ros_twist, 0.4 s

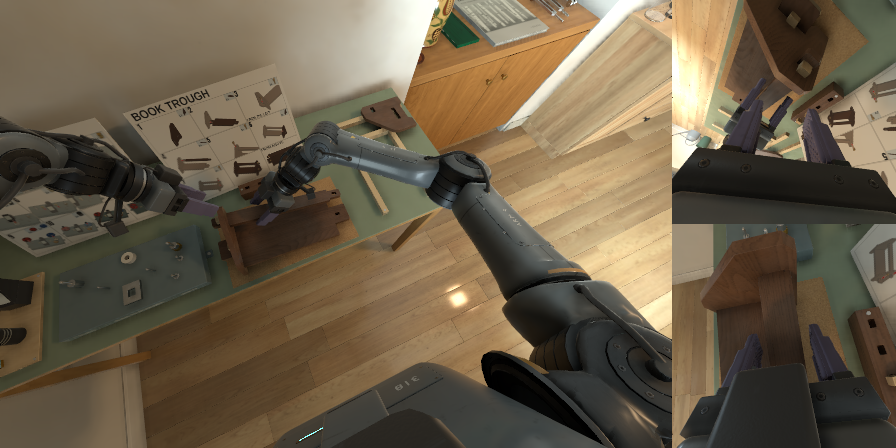R 540 76 116, 2 74 -68, 100 -2 0, 60. L 541 167 237, 0 -41 -91, 90 40 -18, 50. Base. Camera 211 -22 703, 33 -14 -93, -39 -92 0

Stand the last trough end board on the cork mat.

right_twist: {linear: {x: 0.011, y: -0.028, z: 0.047}, angular: {x: -0.01, y: 0.00, z: -0.09}}
right_gripper: {position: 0.060}
left_twist: {linear: {x: -0.002, y: -0.021, z: 0.013}, angular: {x: 0.00, y: 0.12, z: 0.24}}
left_gripper: {position: 0.050}
cmd_vel: {linear: {x: 0.000, y: 0.000}, angular: {z: 0.000}}
